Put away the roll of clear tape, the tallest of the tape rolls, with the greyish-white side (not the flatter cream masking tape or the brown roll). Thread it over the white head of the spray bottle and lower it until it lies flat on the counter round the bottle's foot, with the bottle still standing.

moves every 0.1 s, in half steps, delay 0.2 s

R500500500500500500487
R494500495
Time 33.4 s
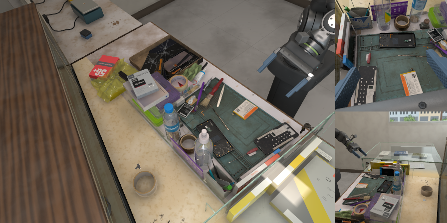C554 R573654386431563465441480578110

R483500489498500499500
R463498476494498498500
R438498462492498497500
R420498450491496495500
R412496447489496494500
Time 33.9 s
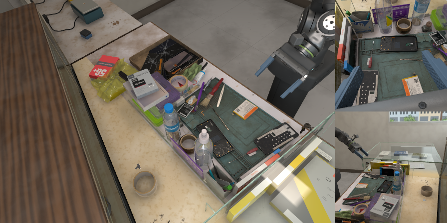C554 R565654381432563462440483578097

R408494446489496494500
R406496445489496494500
R409496444489494494500
R406494442491494493500
R407492443491496493500
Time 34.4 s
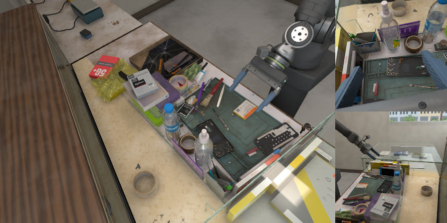C554 R543654368437563454437493577097

R407492443491496493500
R412494444492496491500
R412494444492496491500
R415494447495498491500
R409496444497498490500
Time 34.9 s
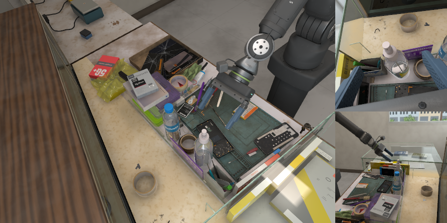C554 R517653352445564446433505574097

R407500443499498492500
R408508446498498493500
R406520448499500494500
R408532452501500496500
R413544458503500500500
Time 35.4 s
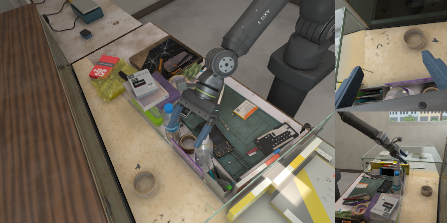C554 R495654339451567444432511573097

R417558466506500502500
R425570472508500503500
R432582477509500505500
R441586482508498506500
R448590485508498506500
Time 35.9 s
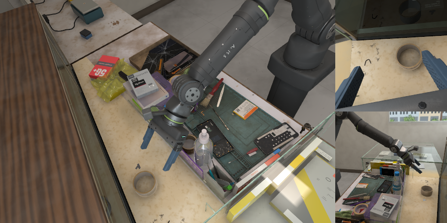C554 R473669329451570448433508573097

R459584491505498506500
R472570494504498505500
R482552497
R492534497502500501500
R497520498
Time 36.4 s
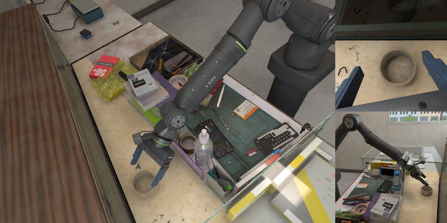C554 R461691326449571451431500572097

hold
hold
hold
hold
R499510502
R497524500
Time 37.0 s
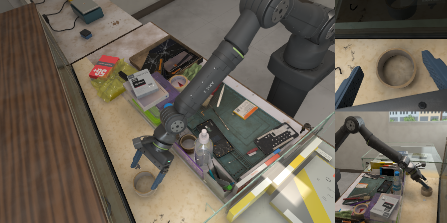C554 R461693326449571451431500572097

R494540498
R492548497
R492546497
R495538496
R498524496
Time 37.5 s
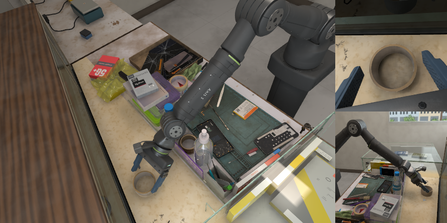C554 R460702326449571451431500572097

R500514497
R500506500
hold
hold
R500500500500500500495
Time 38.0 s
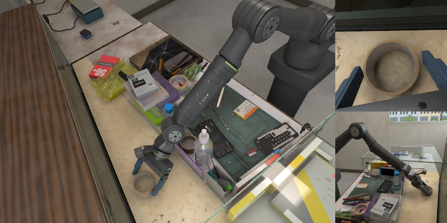C554 R459707325449571451431500572097

hold
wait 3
R500500500500500500495
hold
R500500500500500500495
hold
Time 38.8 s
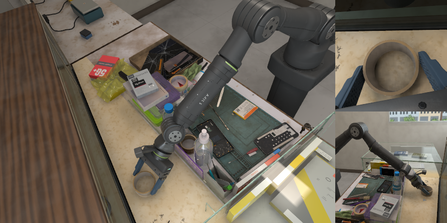C554 R459707325449571451431500572087

R500500500500500500495
hold
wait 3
R500486500
R501468498
R508440499500498500500
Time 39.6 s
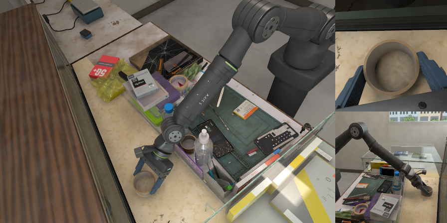C554 R459707325449571451431500572082

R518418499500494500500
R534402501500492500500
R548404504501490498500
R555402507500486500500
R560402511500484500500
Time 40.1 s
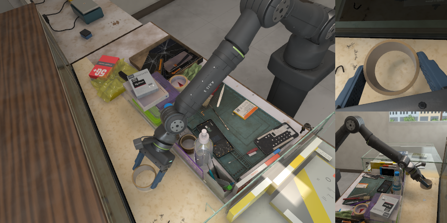C554 R463690325450571449429500570082

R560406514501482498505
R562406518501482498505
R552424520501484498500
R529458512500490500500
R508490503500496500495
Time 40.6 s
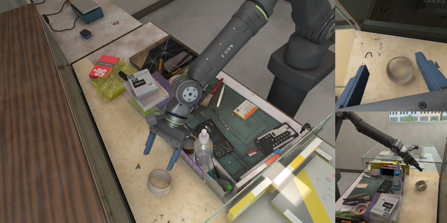C554 R480663329459571443419500558076

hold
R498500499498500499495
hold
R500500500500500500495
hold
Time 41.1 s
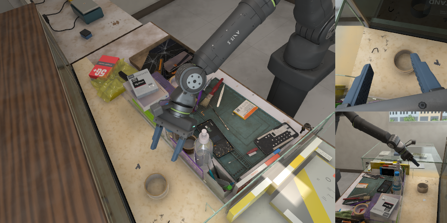C554 R482659330461571441417500556062

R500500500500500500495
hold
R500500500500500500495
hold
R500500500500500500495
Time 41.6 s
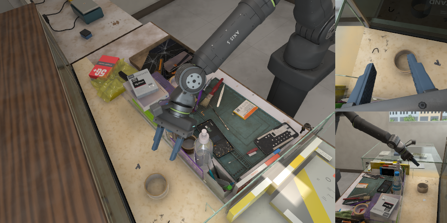C554 R482659330461571441417500556047

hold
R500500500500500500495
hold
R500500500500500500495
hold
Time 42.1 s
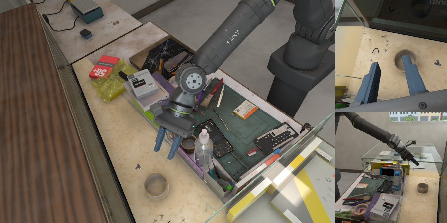C554 R482659330461571441417500556037

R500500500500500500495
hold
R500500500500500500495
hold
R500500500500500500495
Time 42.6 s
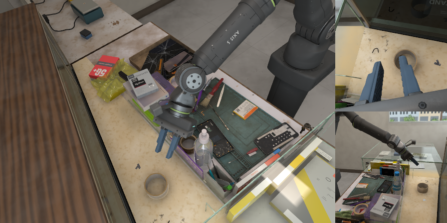C554 R482659330461571441417500556022

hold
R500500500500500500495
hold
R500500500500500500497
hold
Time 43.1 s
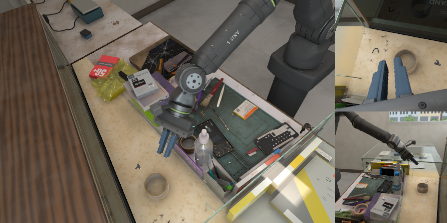C554 R482659330461571441417500556012

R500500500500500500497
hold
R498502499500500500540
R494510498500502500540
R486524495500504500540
